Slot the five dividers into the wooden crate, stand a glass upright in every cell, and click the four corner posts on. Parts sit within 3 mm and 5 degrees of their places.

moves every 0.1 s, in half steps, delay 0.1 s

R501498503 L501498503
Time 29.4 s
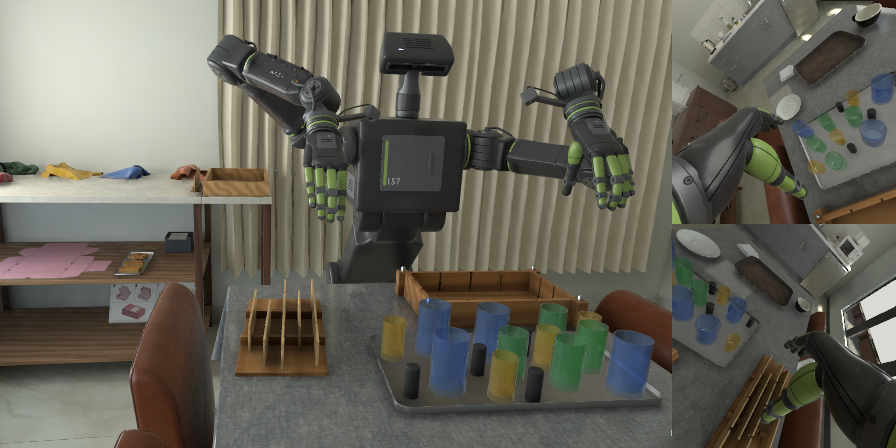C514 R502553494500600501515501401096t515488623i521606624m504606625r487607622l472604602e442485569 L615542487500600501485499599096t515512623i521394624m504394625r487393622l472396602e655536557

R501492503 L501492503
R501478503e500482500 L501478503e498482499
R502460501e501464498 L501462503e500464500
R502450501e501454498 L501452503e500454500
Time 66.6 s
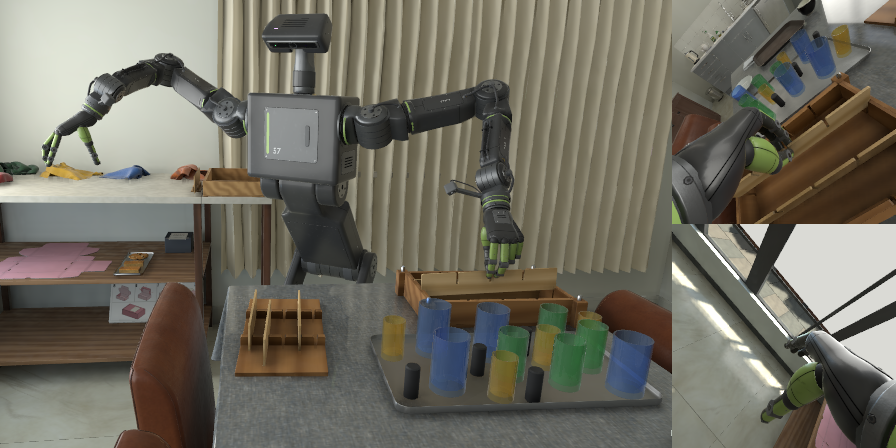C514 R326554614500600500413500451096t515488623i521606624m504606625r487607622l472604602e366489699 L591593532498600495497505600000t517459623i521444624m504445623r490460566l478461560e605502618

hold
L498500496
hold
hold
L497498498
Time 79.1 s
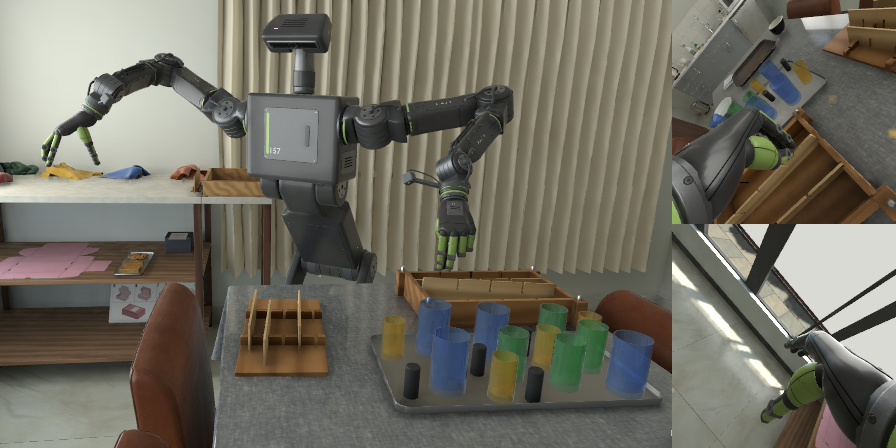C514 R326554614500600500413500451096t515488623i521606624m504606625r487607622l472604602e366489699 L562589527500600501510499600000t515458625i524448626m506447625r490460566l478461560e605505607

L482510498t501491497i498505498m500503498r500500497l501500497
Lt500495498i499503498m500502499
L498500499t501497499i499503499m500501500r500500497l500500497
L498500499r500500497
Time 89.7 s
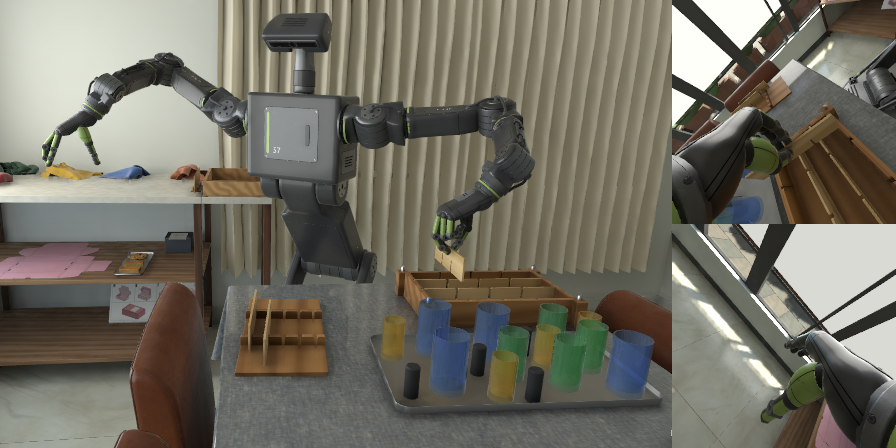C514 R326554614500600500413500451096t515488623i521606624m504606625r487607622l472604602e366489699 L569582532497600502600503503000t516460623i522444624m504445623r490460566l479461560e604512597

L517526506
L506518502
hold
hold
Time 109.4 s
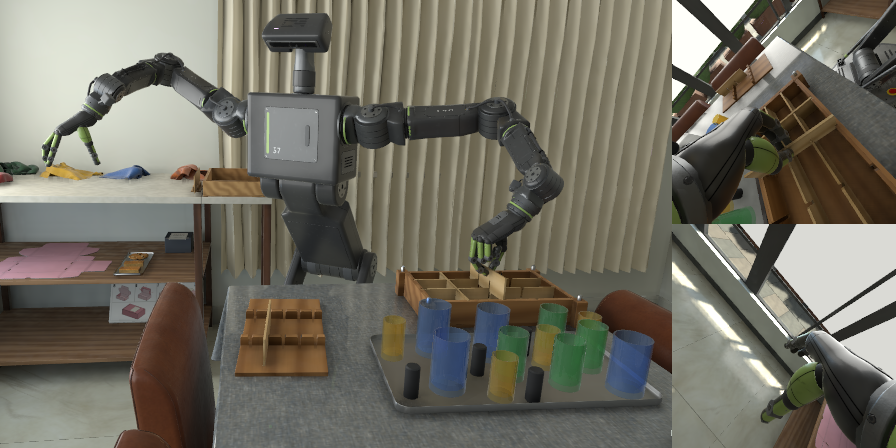C514 R326554614500600500413500451096t515488623i521606624m504606625r487607622l472604602e366489699 L590593536506600501600494507000t516460623i522444623m504445623r490460566l478461559e605513600

hold
hold
L500498500
hold
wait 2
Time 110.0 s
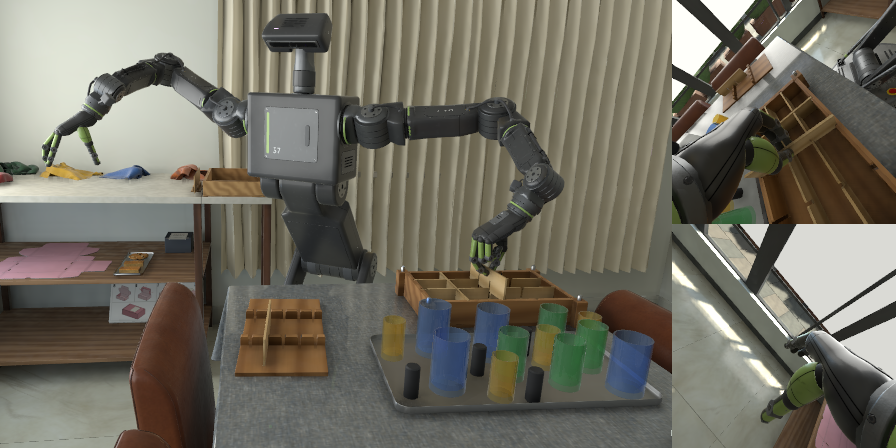C514 R326554614500600500413500451096t515488623i521606624m504606625r487607622l472604602e366489699 L591593536506600501600494507000t516460623i522444623m504445623r490460566l478461559e605513600

L499498497
hold
hold
hold
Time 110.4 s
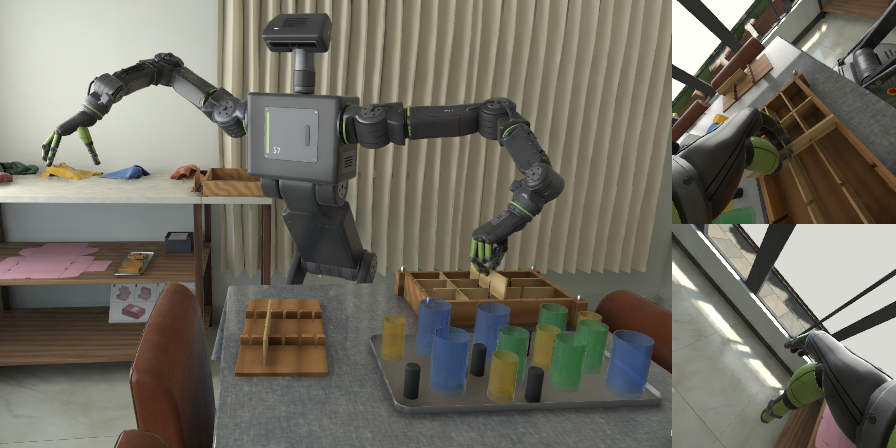C514 R326554614500600500413500451096t515488623i521606624m504606625r487607622l472604602e366489699 L591593536506600501600494507000t516460623i522444623m504445623r490460566l478461559e604513600

L498488499
L500480500
L500476500
L498478499
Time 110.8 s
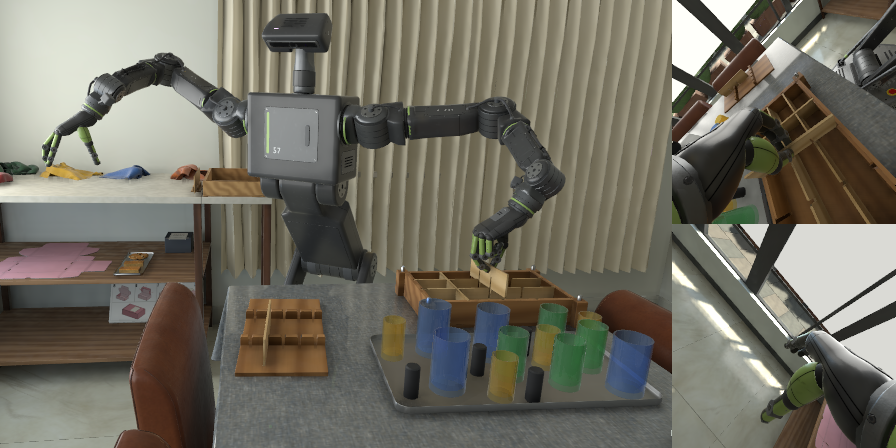C514 R326554614500600500413500451096t515488623i521606624m504606625r487607622l472604602e366489699 L591591536506600501600494507000t516460623i522444623m504445623r490460566l478461559e605512600

L498484499
hold
hold
L498498499
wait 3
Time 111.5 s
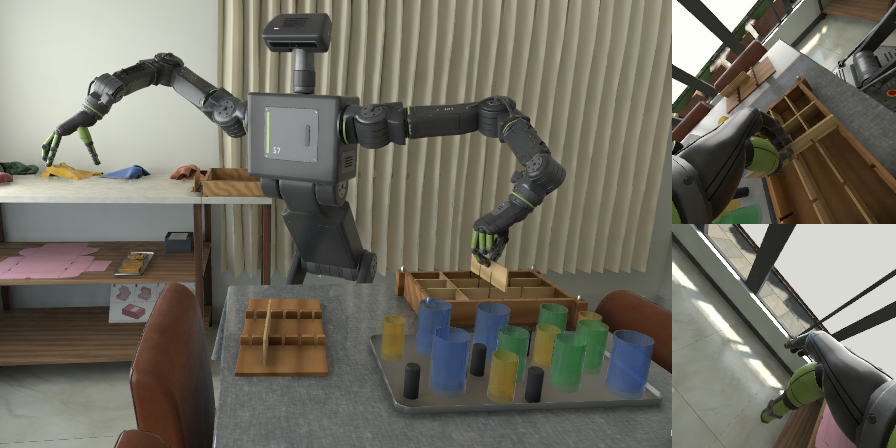C514 R326554614500600500413500451096t515488623i521606624m504606625r487607622l472604602e366489699 L591588536506600501600494507000t516460623i522444623m504445623r490460566l478461559e605512601

L498500496507500500500
L496500495514502500500
L496502495513502499500
hold
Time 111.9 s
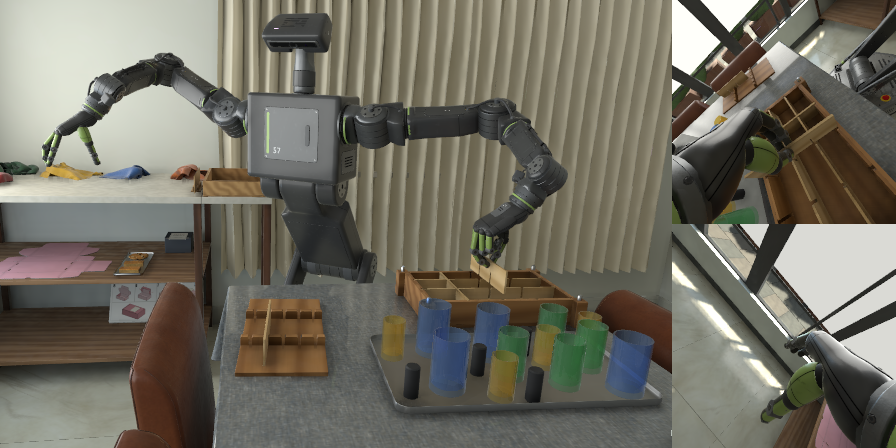C514 R326554614500600500413500451096t515488623i521606624m504606625r487607622l472604602e366489699 L590588536506600507600494506000t516460623i522444623m504445623r490460566l478461559e604513599

hold
hold
hold
hold
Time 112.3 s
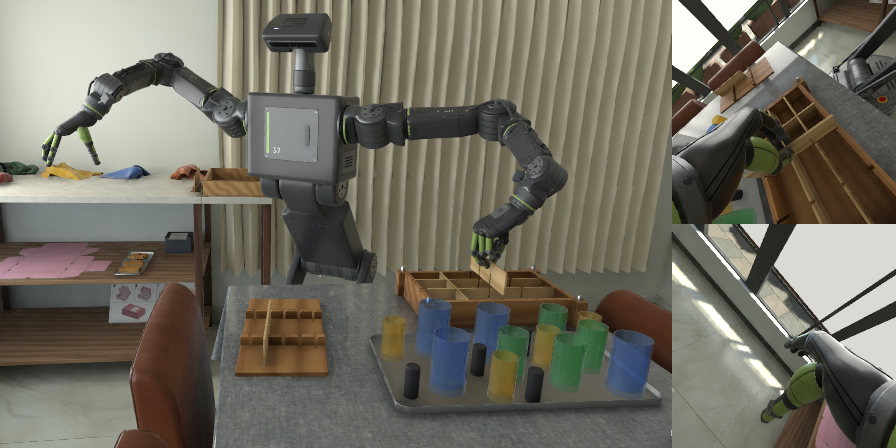C514 R326554614500600500413500451096t515488623i521606624m504606625r487607622l472604602e366489699 L590589536507599508600493506000t516460623i522444623m504445623r490460566l478461559e604514598

L498502499502500501500
L500506500
L500508500504500500500
L499508497504500500500
L498506496
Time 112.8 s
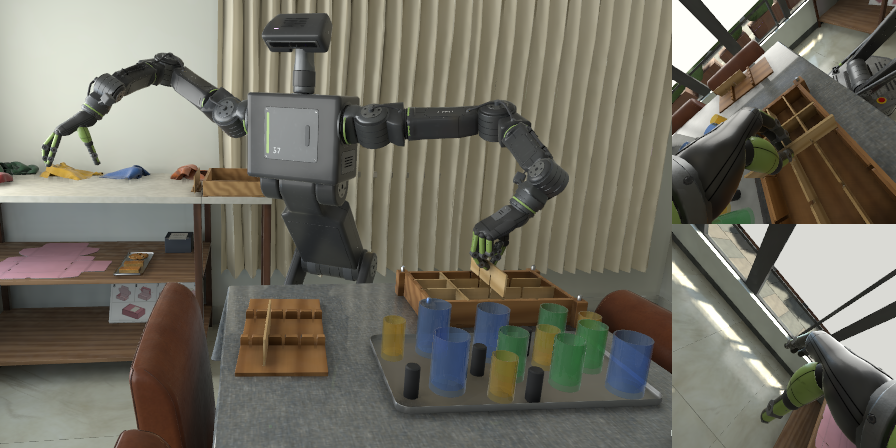C514 R326554614500600500413500451096t515488623i521606624m504606625r487607622l472604602e366489699 L590590536506599510600493505000t516460623i522444623m504445623r490460566l478461559e604514596

L499504497
L500504500498500499500
L498506503494500498500
L498506503
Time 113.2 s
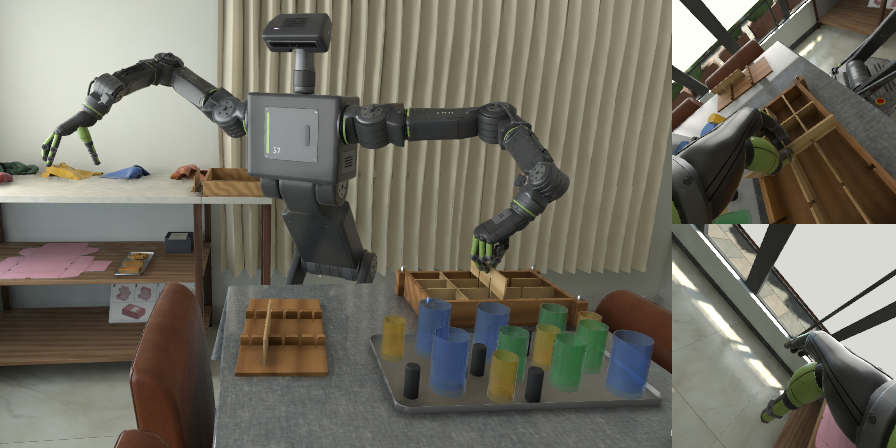C514 R326554614500600500413500451096t515488623i521606624m504606625r487607622l472604602e366489699 L590591535506599510600493505000t516460623i522444623m504445623r490460566l478461559e604515595

L499504502
L500506500
L498508499
L498506499
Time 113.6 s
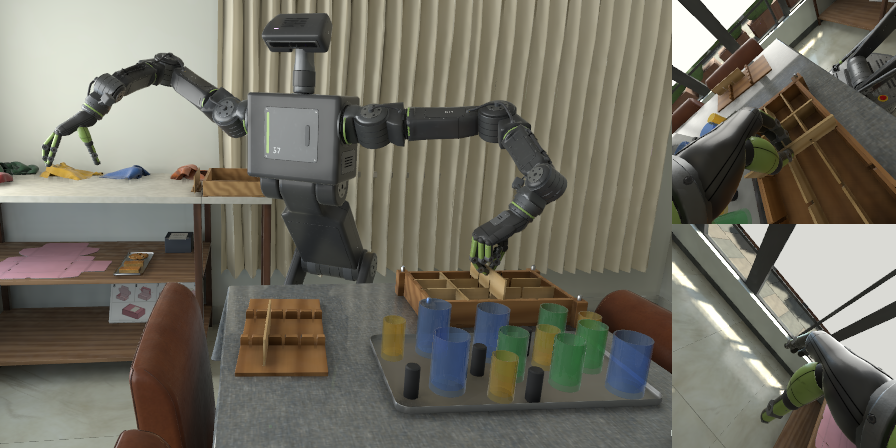C514 R326554614500600500413500451096t515488623i521606624m504606625r487607622l472604602e366489699 L590593536506599508600493505000t516460623i522444623m504445623r490460566l478461559e604515596

hold
hold
hold
L498500499
L500504500497500501500
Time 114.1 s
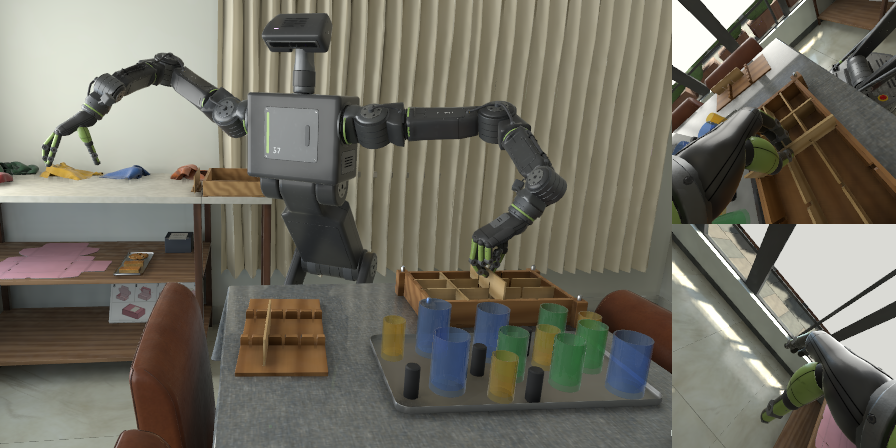C514 R326554614500600500413500451096t515488623i521606624m504606625r487607622l472604602e366489699 L590594536506599508600493505000t516460623i522444623m504445623r490460566l478461559e604515596

L500512500
L500518500
L498522499
L498524499
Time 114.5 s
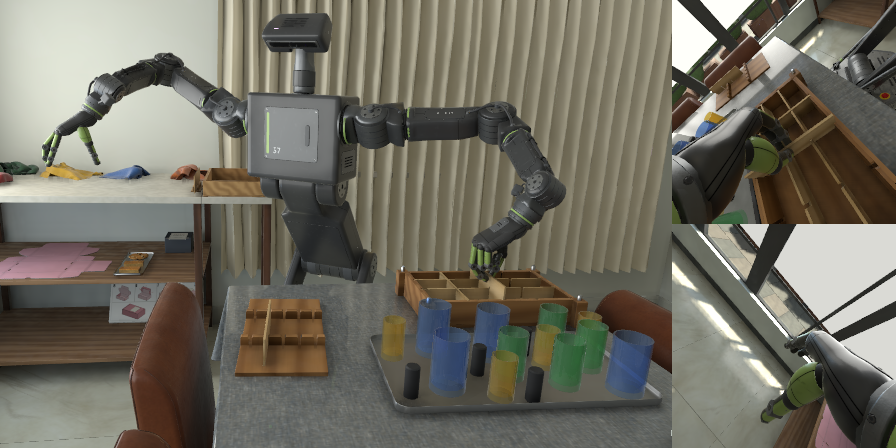C514 R326554614500600500413500451096t515488623i521606624m504606625r487607622l472604602e366489699 L590597536506600507600494506000t516460623i522444623m504445623r490460566l478461559e604515596

L498524499
L500522500
L500518500
L498512499
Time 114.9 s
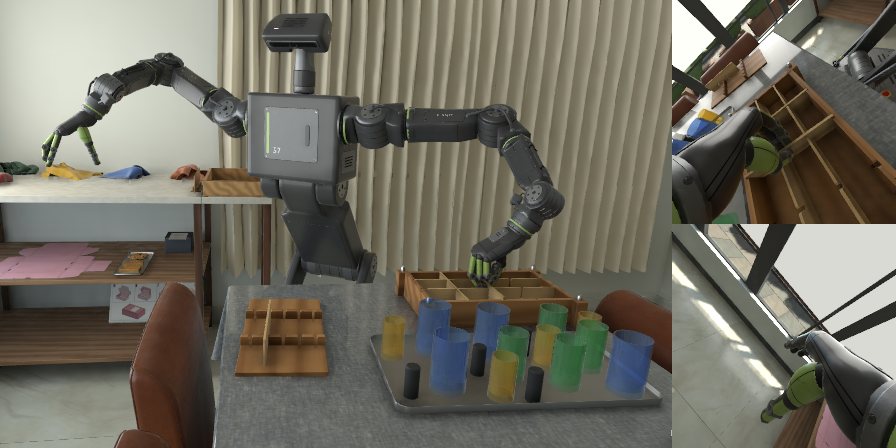C514 R326554614500600500413500451096t515488623i521606624m504606625r487607622l472604602e366489699 L590603536506600507600494506000t516460623i522444623m504445623r490460566l478461559e603517594

L498506499
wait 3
Lt500496499i500502499m500501499
Lt499500500i500500501m500500501
Lt500502500i500498500m500498500
Lt500503500i500497500m500496500
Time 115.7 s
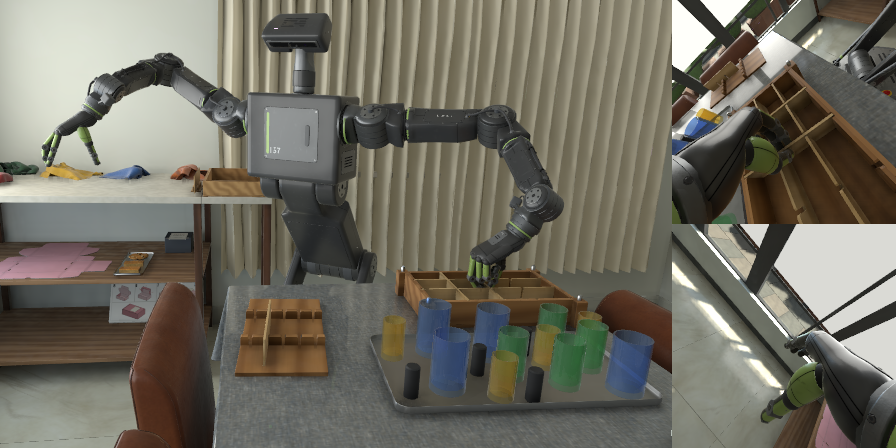C514 R326554614500600500413500451096t515488623i521606624m504606625r487607622l472604602e366489699 L590604536506600507600494506001t516461624i522444623m504445623r490460566l478461559e603518593

L500500500i500497500
Lt500504500
Lt499505500i501499501m501497501
Lt499505501i501498502m501496502
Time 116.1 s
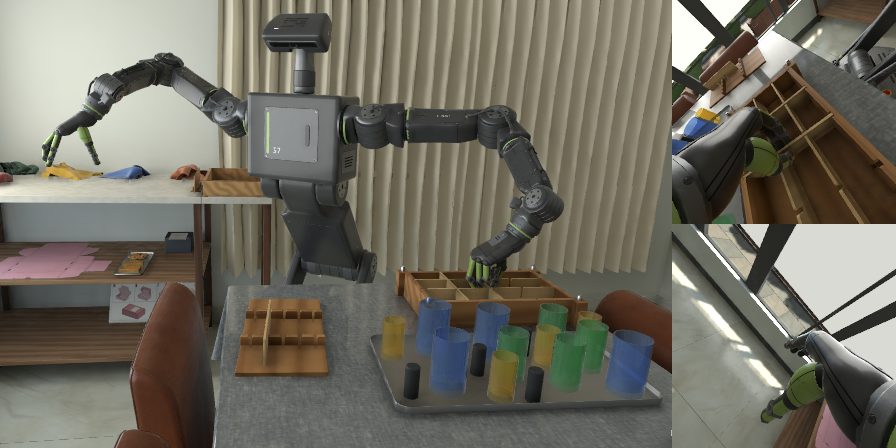C514 R326554614500600500413500451096t515488623i521606624m504606625r487607622l472604602e366489699 L590604536506600507600494506008t516464624i522441623m504442623r490460566l478461559e603518593

L500496500i501497502m501496502
L498494499m501498501
L498484499t500501500m501499500
L498468499
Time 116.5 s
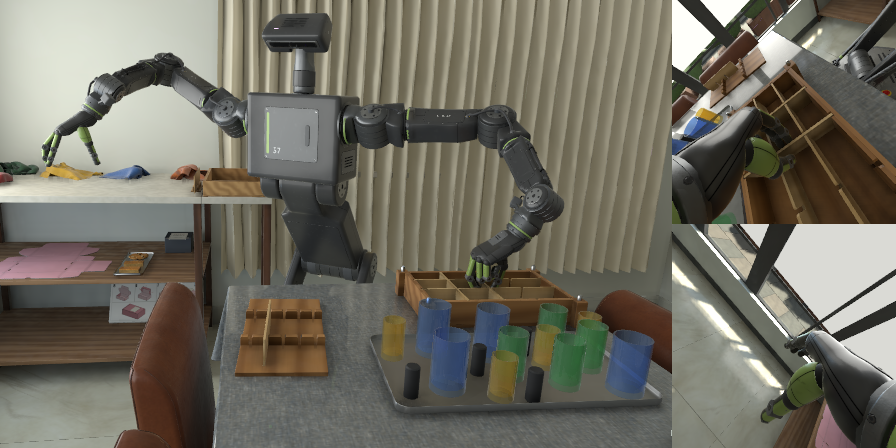C514 R326554614500600500413500451096t515488623i521606624m504606625r487607622l472604602e366489699 L590604536506600507600493506017t515469625i523438625m506437625r490460566l478461559e603518593

L485460493i501499500
L461464482499500502500
L432472468i500499500
L408484458499500502500
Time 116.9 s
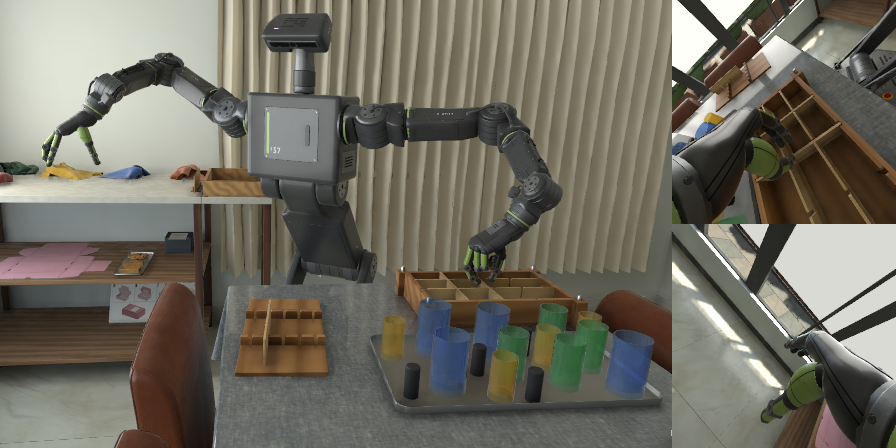C514 R326554614500600500413500451096t515488623i521606624m504606625r487607622l472604602e366489699 L587597534506600506600494506018t515470624i524437625m506437625r490460566l478461559e603516595

L392492450
L385494445497500501500
L382496443
L379496444498500503500
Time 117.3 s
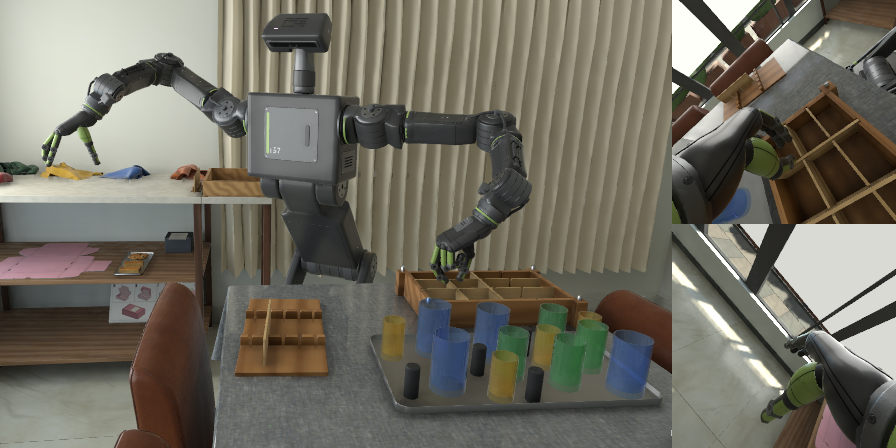C514 R326554614500600500413500451096t515488623i521606624m504606625r487607622l472604602e366489699 L565595524505600506600495506018t515470624i523437625m506437625r490460566l478461559e601521587

L381498445
L382498443496498502500
L382498443
L383498446e437530428
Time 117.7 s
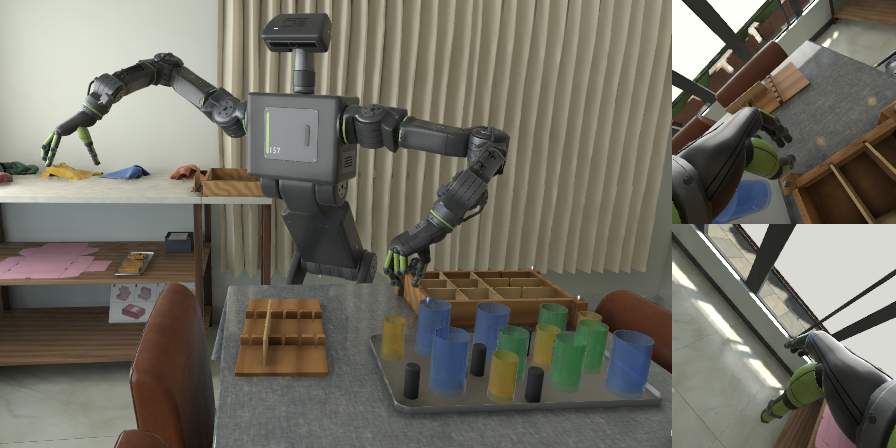C514 R326554614500600500413500451096t515488623i521606624m504606625r487607622l472604602e366489699 L539595511503600504600496506018t515470624i523437625m506437625r490460566l478461559e592531573

L383498446497500501500
L384498444496500502500
L383500446
L383502446496500502500
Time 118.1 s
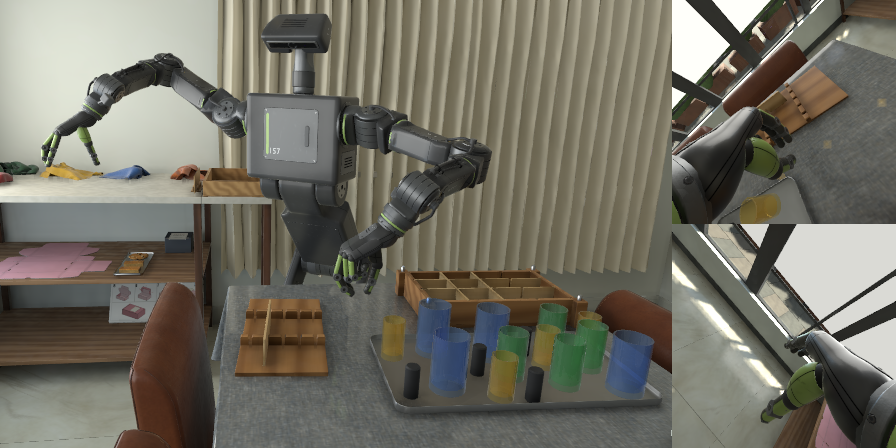C514 R326554614500600500413501451096t515488623i521606624m504606625r487607622l472604602e366489699 L514595499503600503600497506018t515470624i523437625m506437625r490460566l479461559e577537557

L386502448
L395502452496500502500
L410504459e404500465
L426504464496500502500
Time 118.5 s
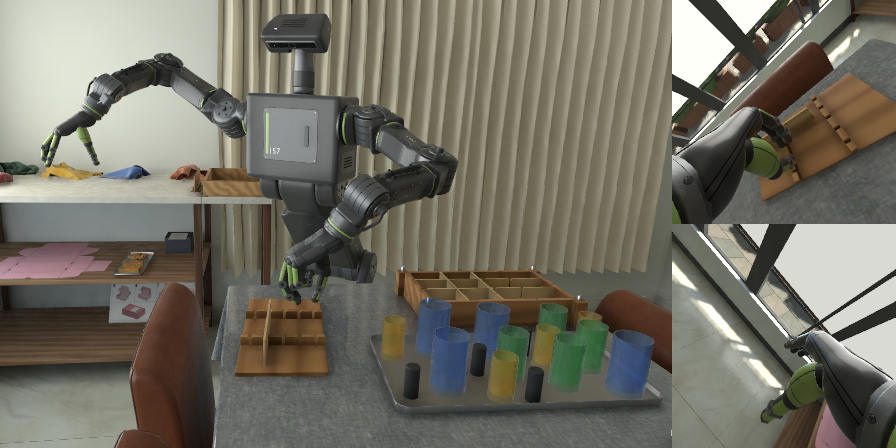C514 R326554614500600501413501451096t515488623i521606624m504606625r487607622l472604602e366489699 L489596487501600502600498506018t515470624i523437625m506437625r490460566l479461559e555541546

L446506473
L463508483497500501500
L479506489
L492502495
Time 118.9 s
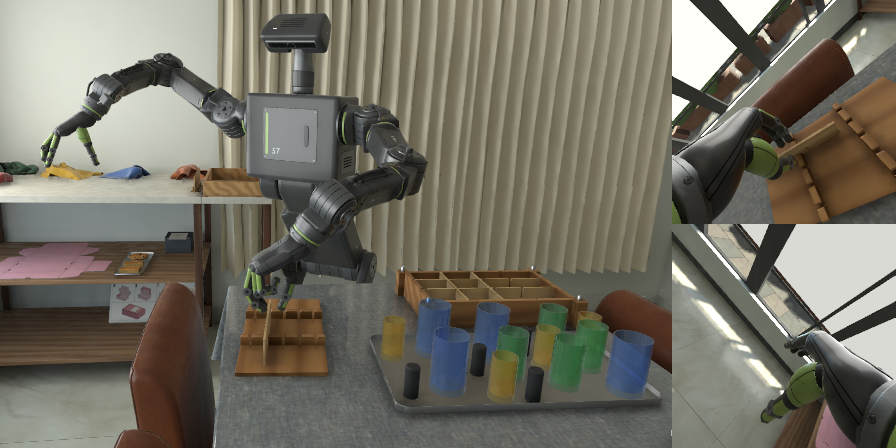C514 R326554614500600501413501451096t515488623i521606624m504606625r487607622l472604602e366489699 L476597481501600501600499506018t515470624i523437625m506437625r490460566l479461559e539541542

hold
L502500501
L502500501
hold
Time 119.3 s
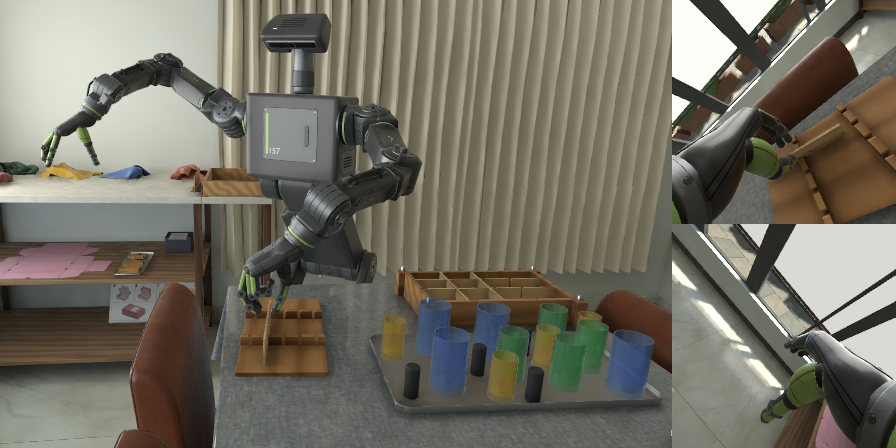C514 R326554614500600500413501451096t515488623i521606624m504606625r487607622l472604602e366489699 L474598480501600500600499506018t515470624i523437625m506437625r490460566l479461559e537541541

hold
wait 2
L505498503
hold
hold
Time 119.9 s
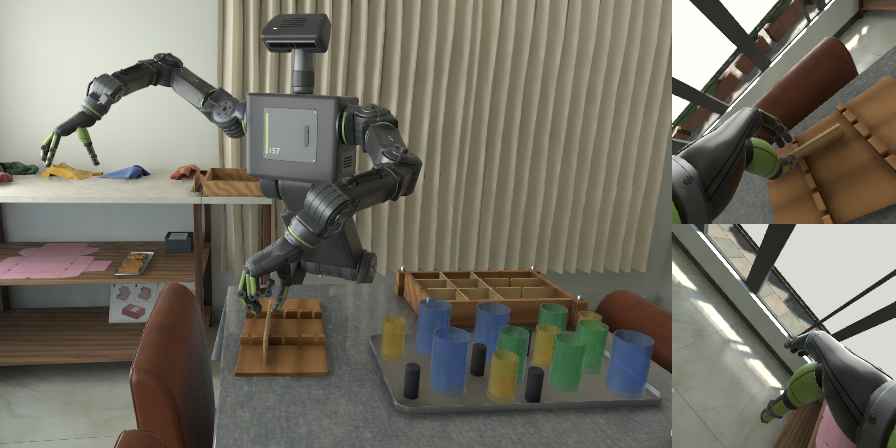C514 R326554614501600500413501451096t515488623i521606624m504606625r487607622l472604602e366489699 L474598481501600500600499506018t515470624i523437625m506437625r490460566l479461559e537541541

hold
L503508502t500498500i500501500
L503520502t500494498i500503499m500503499r500500499l500500499
L503524502t500499500i500501500m500501500r500500501l501500500
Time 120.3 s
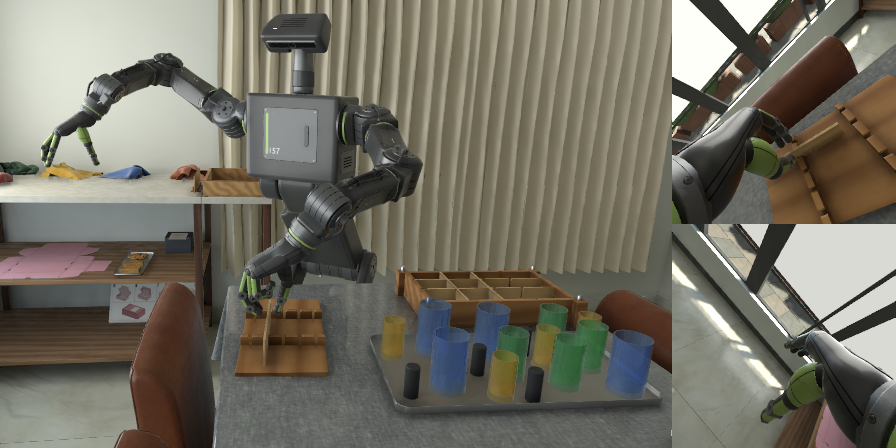C514 R326554614500600500413501451096t515488623i521606624m504606625r487607622l472604602e366489699 L475599481501600500600499506016t515468624i523437625m506437625r490460566l478461559e537542542

L503522502t500496499i500502499m500502499r500500499l501500499
L502516501t500494498i500503499m500502499r500500497l501500497
L502510501t500499501i500503501m500503501r500500501l500500501
Lt500502501i500499501m500499501r500500501l500500501
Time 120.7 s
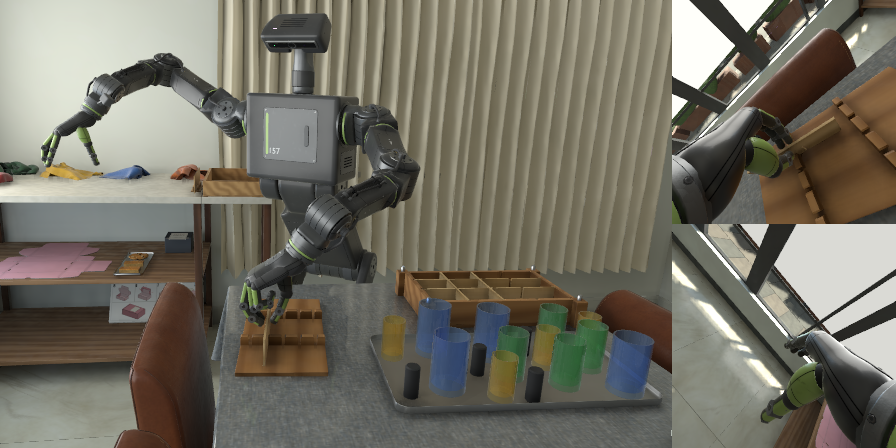C514 R326554614500600500413501451096t515488623i521606624m504606625r487607622l472604602e366489699 L475604481501600500600499506007t515462622i523440624m506440624r490460564l479461557e536544542

Li500501501m500501501r500500502l500500502
Lt500498499i500502499m500502499
Lt500501500i500501500m500499500
Lt499498501i499502500m499504499
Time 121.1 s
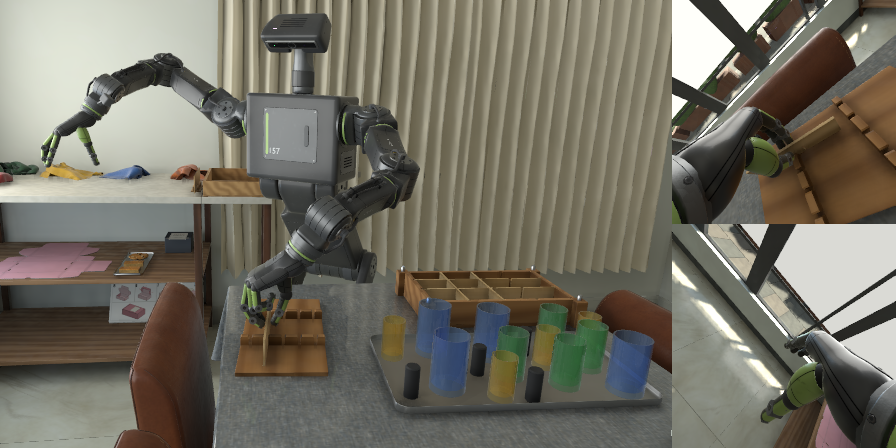C514 R326554614501600500413501451096t515488623i521606624m504606625r487607622l472604602e366489699 L475604481501600500600499506008t515464623i524442625m506441625r490460566l479461559e536544542

Lt500495499i499504499m499504498
Lt501493498
Lt502492498i499504499m499504498
Lt501492497i499504498m499504498
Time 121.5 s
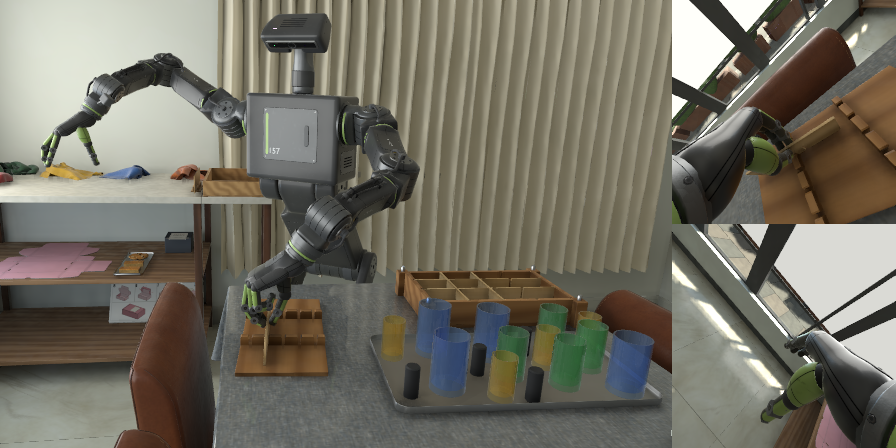C514 R326554614500600500413501451096t515488623i521606624m504606625r487607622l472604602e366489699 L475604481501600500600499506002t515461623i523444625m505444623r490460566l479461560e536544542

Lt501491497
Lm500504498
Lt501492497
hold
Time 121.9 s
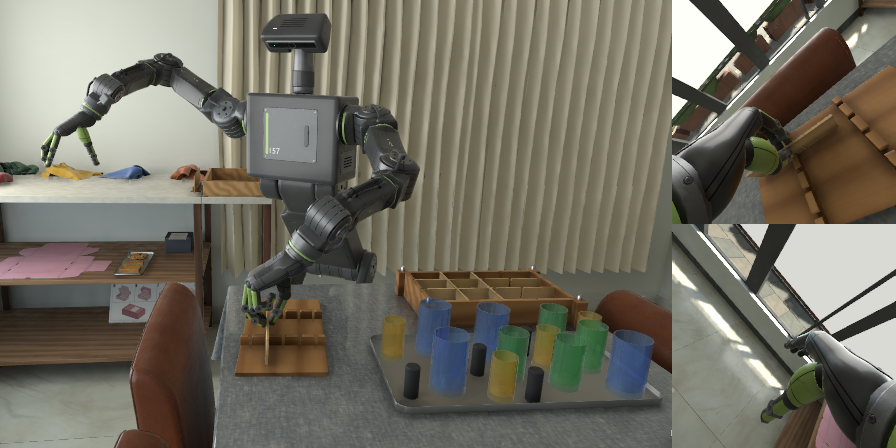C514 R326554614500600500413501451096t515488623i521606624m504606625r487607622l472604602e366489699 L475604481501600500600499506000t515460623i522444624m504445623r490460566l479461560e536544542

hold
L502496501500510500500
L501492503500518500500
L501476503499514502500
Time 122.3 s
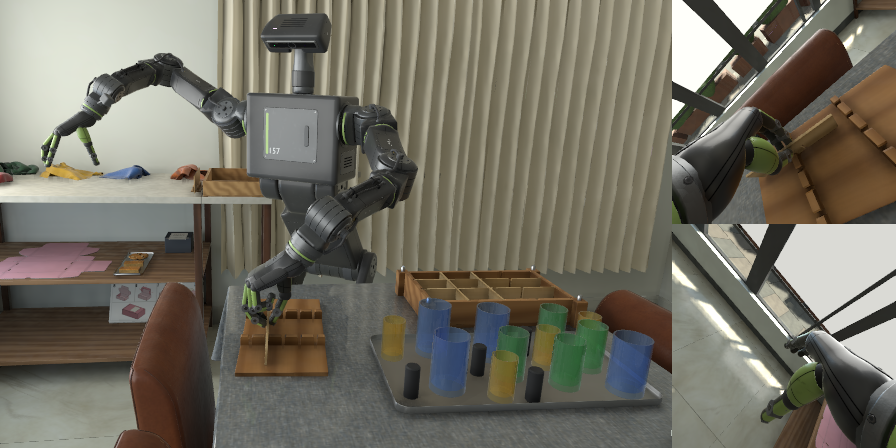C514 R326554614500600500413501451096t515488623i521606624m504606625r487607622l472604602e366489699 L475604481501600500600499501000t515460623i522444624m504445623r490460566l479461560e535544542

L502456501
L504434500500502500500
L506424502500498500500e522462495
L523426508500478500500
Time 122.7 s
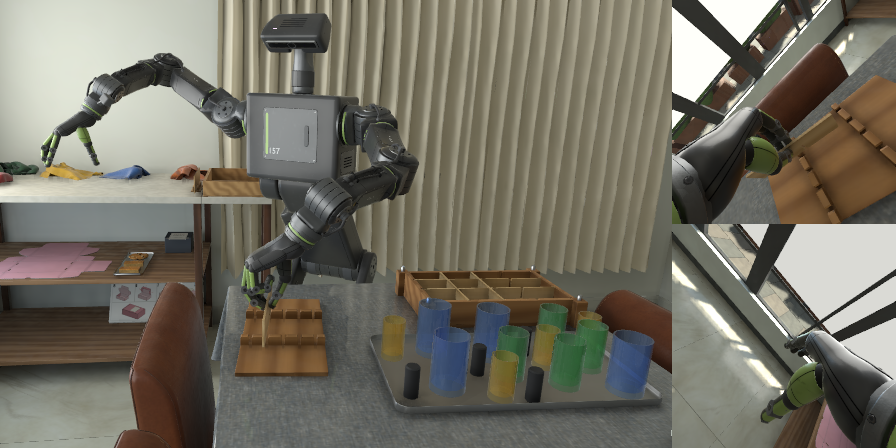C514 R326554614500600500413501451096t515488623i521606624m504606625r487607622l472604602e366489699 L475594481500600500600500497000t515460623i522444624m504445623r490460566l479461560e535541541

L543436518500458500500
L567450529502448501500
L584462535502444501500
L595474542501440503500
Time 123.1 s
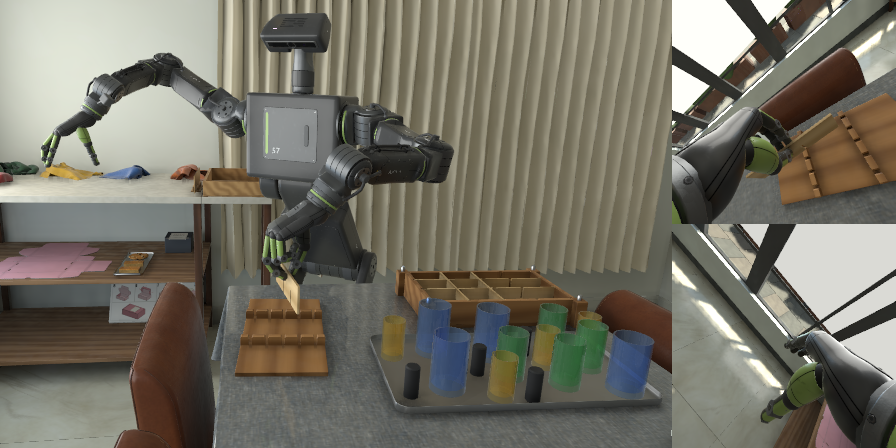C514 R326554614501600500413501451096t515488623i521606624m504606625r487607622l472604602e366489699 L485581485501600500596499528000t515460623i522444624m504445623r490460566l479461560e554534544

L595480544501440503500
L595484544502442501500
L593488543502442501500
L593492543502440501500
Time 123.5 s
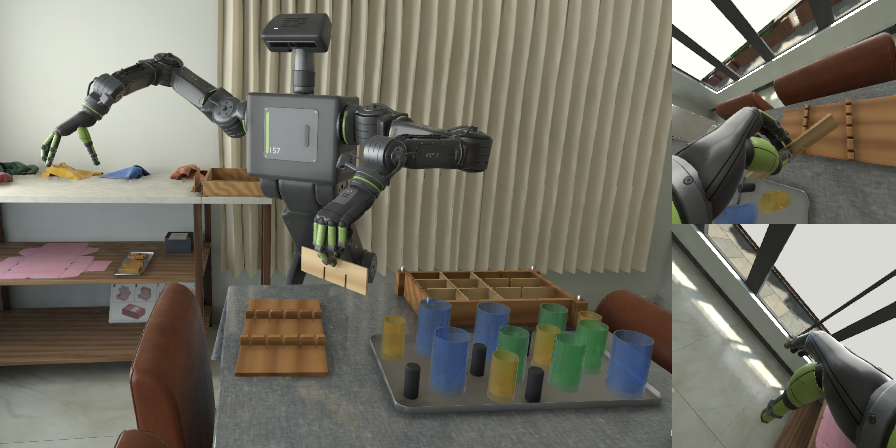C514 R326554614500600500413501451096t515488623i521606624m504606625r487607622l472604602e366489699 L506577494500600500575500566000t515460623i522444624m504445623r490460566l479461560e579530558

L596494543502440501500
L598494544502440501500
L596496543501440503500
L597498541500440500500
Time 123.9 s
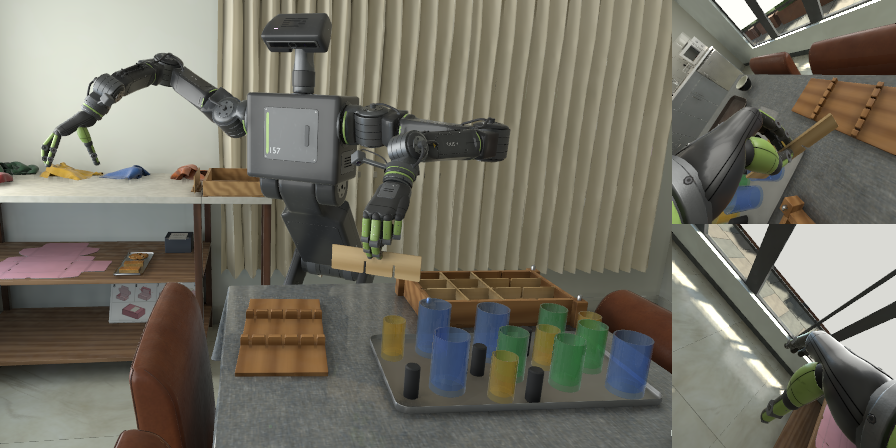C514 R326554614500600500413501451096t515488623i521606624m504606625r487607622l472604602e366489699 L527576504499600500539501592000t515460623i522444624m504445623r490460566l479461560e593526574

L597498541500440500500
L596498540500440500500
L596500540502440501500
L597500541502440501500e522490559
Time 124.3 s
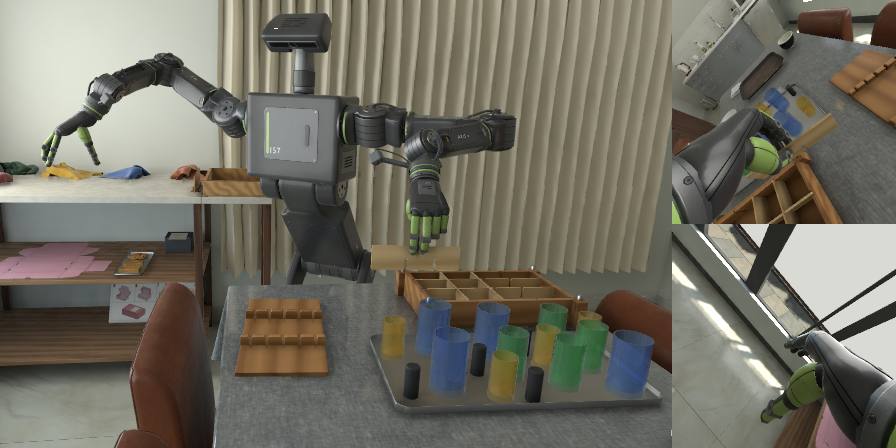C514 R326554614500600500413501451096t515488623i521606624m504606625r487607622l472604602e366489699 L548576513499600498495502600000t515460623i522444624m504445623r490460566l479461560e602521589

L597502541500440500500e517492559
L596502540500442500500
L596504540501442498500
L596506540501440498500
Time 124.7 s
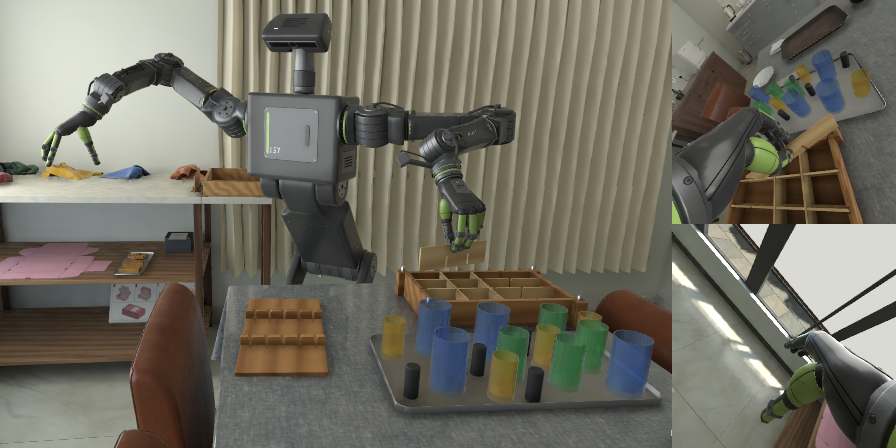C514 R326554614500600500413500451096t515488623i521606624m504606625r487607622l472604602e366489699 L569576522499600498452502588000t515460623i522444624m504445623r490460566l479461560e605518602

L596508540500440500500
L596510540500440500500
L592512538501440498500
L583516534501440498500
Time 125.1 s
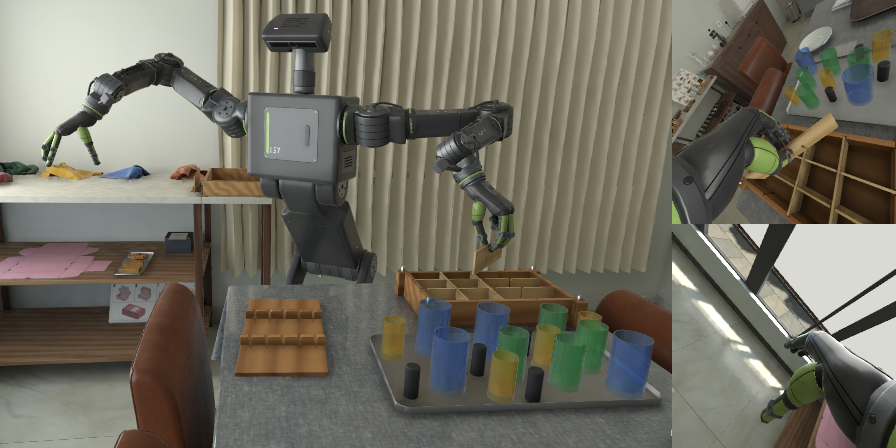C514 R326554614500600500413500451096t515488623i521606624m504606625r487607622l472604602e366489699 L590578531501600498419502558000t515460623i522444624m504445623r490460566l479461560e607515611

L573518530501440498500
L560520524501440498500
L547522519501442498500e499514476
L531524511501452498500
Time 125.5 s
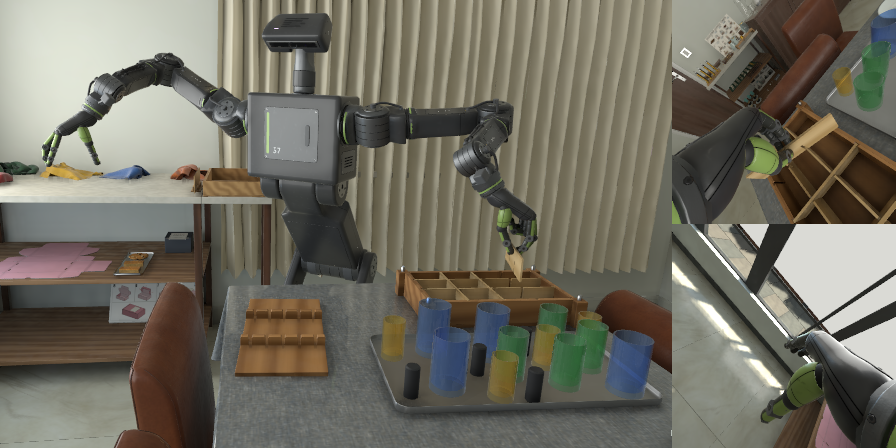C514 R326554614500600500413500451096t515488623i521606624m504606625r487607622l472604602e366489699 L605583537502600499401503517000t516460623i522444624m504445623r490460566l479461560e606514611

L518524505499468497500
L509518504501482498500
hold
L500500500
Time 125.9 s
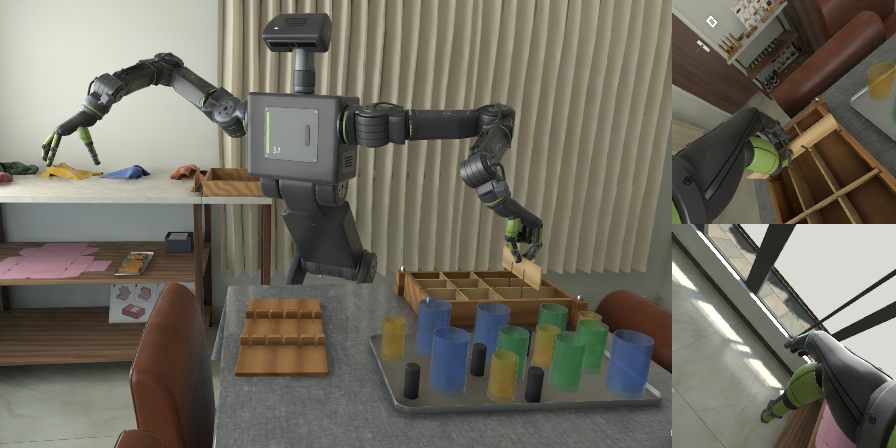C514 R326554614500600500413500451096t515488623i521606624m504606625r487607622l472604602e366489699 L609587539504600499400503495000t516460623i522444624m504445623r490460566l479461560e606516607

hold
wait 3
L497498498
L496500495
hold
